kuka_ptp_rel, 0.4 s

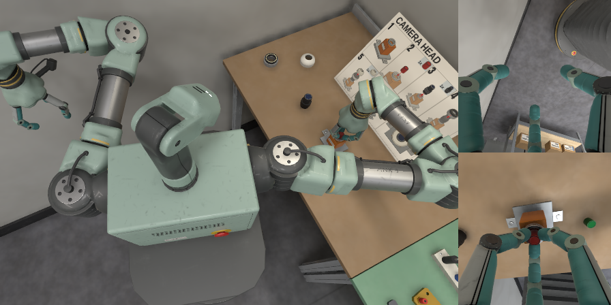R joints 86 110 -96 130 -126 98 12, 212 -509 901, 0 -1 -100, -93 38 -1, 12, tips 0 -15 146, 12 7 146, -12 7 146. L joints 98 -23 69 129 21 131 97, 322 360 1078, 1 0 -100, -27 -96 -1, 81, tips 0 49 146, 42 -24 146, -42 -24 146. Torso joints 352. Base. Camera -168 -63 1781, 39 -6 -92, -15 -99 0

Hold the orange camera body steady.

R: PTP_REL {A1 0.14, A2 0.05, A3 -0.13, A4 -0.58, A5 0.86, A6 -0.32, A7 -0.57}
R: GRIP(14.6)
R: SET_thumb({thumb_x 0.0, thumb_y -11.8, thumb_z 5.1})
R: SET_index({index_x 13.5, index_y 8.4, index_z 6.9})
R: SET_middle({middle_x -13.8, middle_y 7.2, middle_z 7.2})
L: PTP_REL {A1 0.00, A2 -0.05, A3 -0.02, A4 0.01, A5 -0.03, A6 0.01, A7 0.03}
L: GRIP(81.8)
